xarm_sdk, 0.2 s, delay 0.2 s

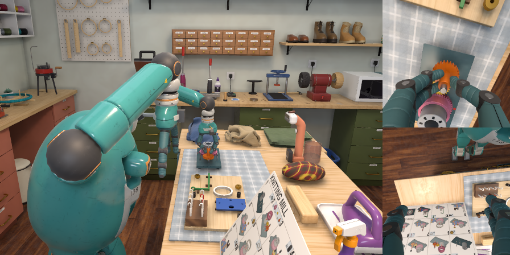R 307 -257 1218, 0 0 -100, 0 100 0, 126, tips 0 -75 146, 12 74 147, -12 74 147. L 391 418 976, 4 1 -100, -97 -24 -4, 7, tips 0 13 145, 12 -12 146, -12 -12 146. Base. Camera 435 -989 1540, -9 95 -30, 100 9 1
right.set_servo_cartesian([307.1, -257.2, 1218.1, 179.8, 0.2, 179.9])
right.set_gripper_position(850)
right.move_thumb(0.0, -74.9, 145.6)
right.move_index(11.5, 73.7, 146.7)
right.move_middle(-11.5, 73.7, 146.7)
left.set_servo_cartesian([391.0, 418.1, 976.0, -177.7, 0.1, -76.0])
left.set_gripper_position(50)
left.move_thumb(0.0, 12.6, 144.6)
left.move_index(11.5, -11.6, 146.3)
left.move_middle(-11.5, -12.4, 145.8)
base.move(0.0, 0.0, 0.0)

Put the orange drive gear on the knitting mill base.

right.set_servo_cartesian([306.8, -256.9, 1217.9, 179.8, 0.2, 179.9])
left.set_servo_cartesian([393.7, 416.9, 971.8, -177.4, -0.6, -76.0])
left.set_gripper_position(0)
left.move_thumb(0.0, 3.1, 140.8)
left.move_index(11.5, -2.9, 143.1)
left.move_middle(-11.5, -5.4, 143.3)
